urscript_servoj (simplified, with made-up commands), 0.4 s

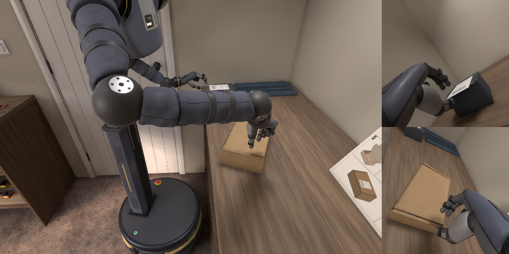R joints 44 51 -65 88 94 -48 -48, 508 -198 1006, -3 6 -100, 37 93 5, 28, tips 15 25 124, 24 69 126, 6 68 125, -10 40 66, -21 39 59. L joints -50 0 18 96 14 43 3, 240 388 957, 77 29 -57, -53 -20 -82, 26, tips 15 -26 124, 23 -68 125, 6 -67 125, -10 -40 66, -22 -39 59. Torso joints 927. Base. Camera 442 -782 1439, -20 81 -55, 98 21 -5
right: servoj([0.7694, 0.8830, -1.1349, 1.5434, 1.6366, -0.8391, -0.8348])
right: rq_move(180)
right: set_thumb([0.015, 0.025, 0.124])
right: set_index([0.024, 0.069, 0.126])
right: set_middle([0.006, 0.068, 0.125])
right: set_ring([-0.010, 0.040, 0.066])
right: set_little([-0.021, 0.039, 0.059])
left: servoj([-0.8737, 0.0020, 0.3076, 1.6783, 0.2402, 0.7560, 0.0558])
left: rq_move(186)
left: set_thumb([0.015, -0.026, 0.124])
left: set_index([0.023, -0.068, 0.125])
left: set_middle([0.006, -0.067, 0.125])
left: set_ring([-0.010, -0.040, 0.066])
left: set_little([-0.022, -0.039, 0.059])
set_torso([0.927])
set_base([0.000, 0.000, 0.0000])

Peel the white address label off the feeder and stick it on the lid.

right: rq_move(181)
right: set_index([0.024, 0.068, 0.126])
left: servoj([-0.8048, 0.0118, 0.3034, 1.6293, 0.2367, 0.7372, 0.0449])
left: set_thumb([0.015, -0.027, 0.125])
left: set_index([0.024, -0.067, 0.126])
left: set_middle([0.006, -0.068, 0.125])
left: set_little([-0.021, -0.038, 0.059])
